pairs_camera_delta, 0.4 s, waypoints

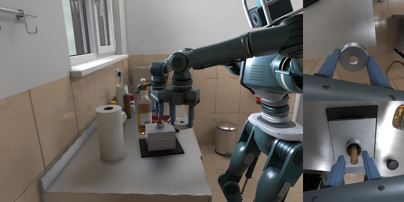R 38 60 939, 3 96 29, -29 -27 92, 34. L 105 75 693, 4 96 28, 87 10 -48, 53. Base. Camera 1346, -3 -96 -28

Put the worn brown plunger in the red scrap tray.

R: position x=+0 y=+13 z=+4 rotation rx=-0.1 ry=+0.0 rz=+0.1 | L: position x=+0 y=+0 z=+0 grip=-9 | base forward=+0 left=+0 turn_left=+0.0
